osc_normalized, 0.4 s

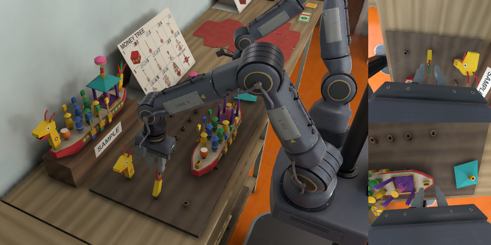R 406 -192 916, 0 1 -100, 0 -100 -1, 29. L 487 301 929, 0 0 -100, 100 -1 0, 25. Base. Camera 81 943 1746, 33 -68 -65, -90 -44 0

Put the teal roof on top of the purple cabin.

[0.009, -0.539, -0.196, -0.007, -0.002, 0.000, 0.55, 0.001, -0.002, 0.000, 0.000, 0.000, 0.000, 0.54, 0.000, 0.000, 0.000]
